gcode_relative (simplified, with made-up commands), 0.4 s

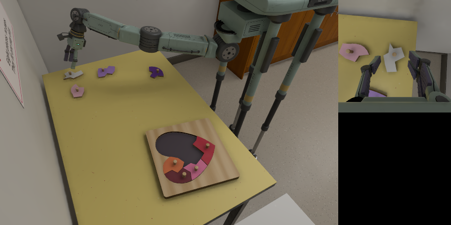R 940 -304 80, 44 9 -90, 20 -98 0, 70. Base. Camera 846 837 794, -26 -64 -73, -93 36 2

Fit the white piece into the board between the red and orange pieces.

G91 G1 X12.9 Y3.2 Z-23.2 A0.0 B0.0 C0.0 S29.5
